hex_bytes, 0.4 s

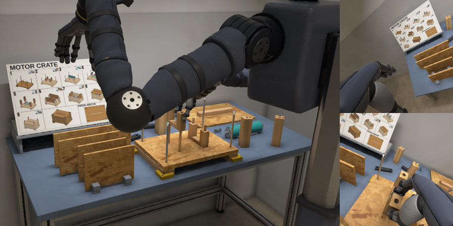R 69 535 1411, -25 96 -12, -47 -1 88, 26, tips 15 24 124, 24 64 126, 6 65 125, -10 43 56, -22 42 51. L -225 243 1015, 0 100 0, 69 0 -72, 96, tips 15 12 123, 21 -106 124, 4 -106 125, -13 -107 122, -28 -104 102. Base. Camera 737, 2 35 94, 100 -4 0

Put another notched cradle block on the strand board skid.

7F280283C800800800E37800800800800800800800800800800800800800800800800800800800800800000800800800800800800800800800800800800800800800800800800
